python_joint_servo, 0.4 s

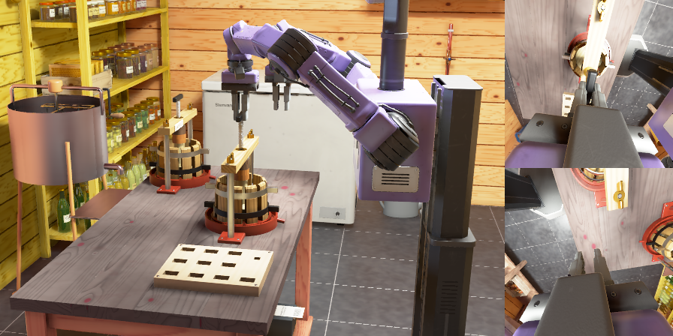R joints 146 80 66 128 -9 -140 20, 342 -304 301, 0 0 -100, 99 -11 0, 21. L joints 133 -2 71 74 -11 -103 4, 441 -93 314, -1 -2 -100, -100 9 1, 14. Torso joints 698. Base. Camera 230 1738 712, 9 -95 -28, -100 -10 0
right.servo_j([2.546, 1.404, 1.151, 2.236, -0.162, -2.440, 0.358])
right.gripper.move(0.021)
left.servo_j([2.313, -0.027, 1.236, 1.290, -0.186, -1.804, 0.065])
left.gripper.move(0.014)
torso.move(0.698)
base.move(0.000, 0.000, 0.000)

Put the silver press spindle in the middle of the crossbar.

left.servo_j([2.306, -0.021, 1.229, 1.314, -0.205, -1.774, 0.059])
left.gripper.move(0.000)
